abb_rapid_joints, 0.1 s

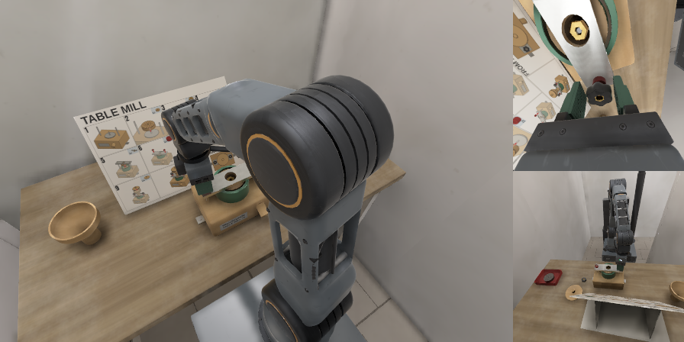R joints -8 4 121 -1 55 109, 413 48 164, 1 -1 -100, -98 18 -1, 45. Torso joints 488. Base. Camera 7 128 662, 56 -33 -76, -51 -86 0
MoveAbsJ [-8.0,3.7,120.6,-0.8,55.4,109.0], vmax, fine, tool0;
g_MoveTo 45.4;
Set_torso [488.1];
Set_base [0.0,0.0,0.0];

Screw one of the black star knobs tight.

MoveAbsJ [-7.8,3.5,120.8,-0.5,55.2,80.1], vmax, fine, tool0;
